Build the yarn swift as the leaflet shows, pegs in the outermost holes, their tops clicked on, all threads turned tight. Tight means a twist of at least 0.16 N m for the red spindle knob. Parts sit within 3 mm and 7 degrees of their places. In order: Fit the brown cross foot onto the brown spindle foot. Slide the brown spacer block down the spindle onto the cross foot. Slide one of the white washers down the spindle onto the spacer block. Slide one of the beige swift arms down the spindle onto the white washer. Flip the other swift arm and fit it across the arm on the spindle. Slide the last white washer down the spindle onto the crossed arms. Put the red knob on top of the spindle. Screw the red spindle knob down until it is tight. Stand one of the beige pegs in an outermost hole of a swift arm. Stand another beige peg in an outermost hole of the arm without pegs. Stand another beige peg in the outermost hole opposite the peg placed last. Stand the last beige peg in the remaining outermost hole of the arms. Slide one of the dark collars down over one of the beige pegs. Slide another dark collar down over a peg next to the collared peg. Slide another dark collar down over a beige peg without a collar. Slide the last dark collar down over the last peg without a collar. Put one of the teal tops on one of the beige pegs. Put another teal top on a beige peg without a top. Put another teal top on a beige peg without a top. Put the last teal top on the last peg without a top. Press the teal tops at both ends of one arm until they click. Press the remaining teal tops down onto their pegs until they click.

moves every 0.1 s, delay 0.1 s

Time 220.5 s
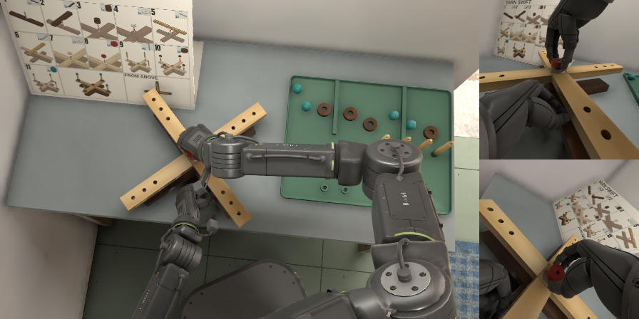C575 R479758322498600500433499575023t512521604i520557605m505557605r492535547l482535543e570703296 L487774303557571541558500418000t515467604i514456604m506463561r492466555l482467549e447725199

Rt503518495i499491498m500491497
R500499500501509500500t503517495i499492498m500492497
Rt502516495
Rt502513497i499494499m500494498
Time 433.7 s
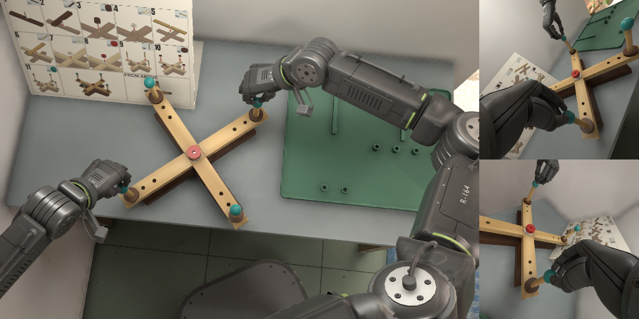C575 R514736346500600501401500512007t513530604i520549605m505550605r492534555l482533550e595679302 L443736299500600501447501415005t513469604i520450605m505452605r492466556l482467550e390678218

R501484499 L501484499m500503498
R501484497t500501500m500499499 L501484497m500508496
Rt501501500i500499500m499499499 Lt500499500m500508497
R500494498 Lm500504498
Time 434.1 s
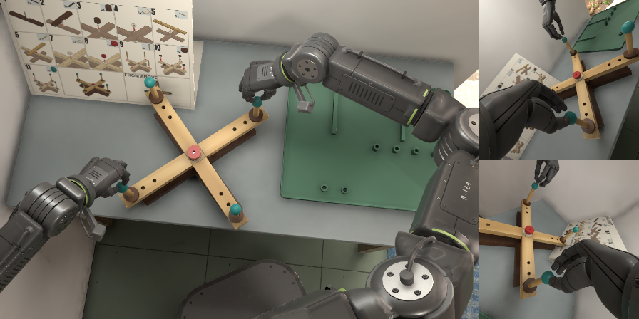C575 R514733346500600500401500512011t512527605i520550605m506551606r492534555l482533550e596678302 L443733299501600500447500415011t513472605i520450605m505446607r492466556l482467550e390677218

hold
Rt500501500
hold
hold
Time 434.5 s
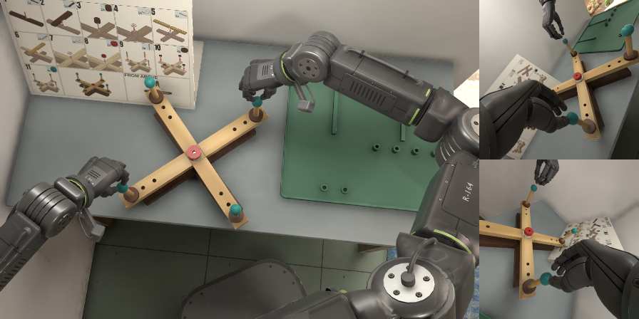C575 R514732346500600500401500512009t513528605i520550605m505550605r492534555l482533550e596677302 L443732299501600500447500415008t513471605i520450605m505450605r492466556l482467550e390676218

hold
hold
L513503500500503500500t500506500i500494500m500495500
L527507500500506500500t500512500i500489500m500489500
L545511500500511500500t500516500i500484500m500484500
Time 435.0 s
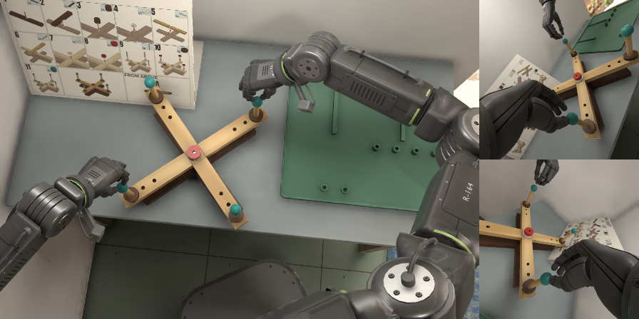C575 R514732346500600500401500512008t513529605i520549605m505550605r492534555l482533550e597677302 L443732299501600500447500415010t513472605i520449605m505449605r492466556l482467550e390676218

L559515500500514500500t500515500i500485500m500485500
L568517500500516500500e525521538
L572518499500517500500
L573520499500518500500
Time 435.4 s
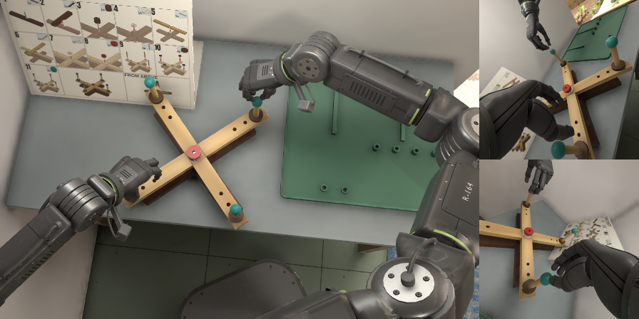C575 R514732346500600500401500512008t513529605i520549605m505550605r492534555l482533550e597677302 L459736299500600499436500423045t513489605i520432605m505431605r492466556l482467550e395682226

L572522499501518500500
L568529499501517500500
L562537499501515500500
L546546499501511500500
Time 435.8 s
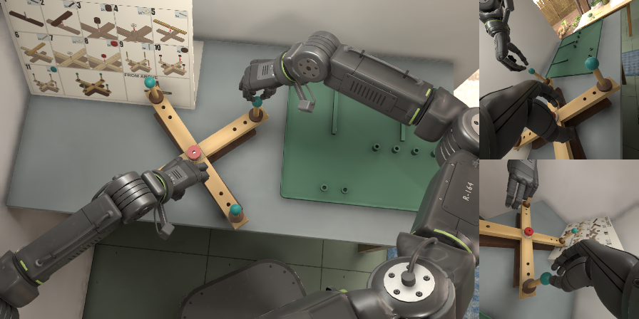C575 R514732346500600500401500512008t513529605i520549605m505550605r492534555l482533550e597677302 L481743300500600499423499436048t513491605i520430605m505430605r492466556l482467550e406689239

L530551498500508499500
L515547498
L506538498
L501524498501500500500
